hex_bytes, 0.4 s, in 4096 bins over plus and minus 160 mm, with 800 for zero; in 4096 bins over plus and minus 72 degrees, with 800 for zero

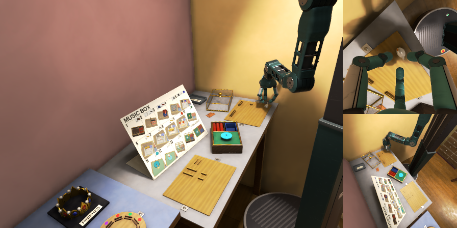R 511 679 1304, 0 100 0, -16 0 -99, 34, tips 0 -26 153, 22 13 152, -21 12 153. Base. Camera 734, -5 48 87, 99 10 0

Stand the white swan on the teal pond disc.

8017FE89A80080082AC56800800800800800800800800800800800800
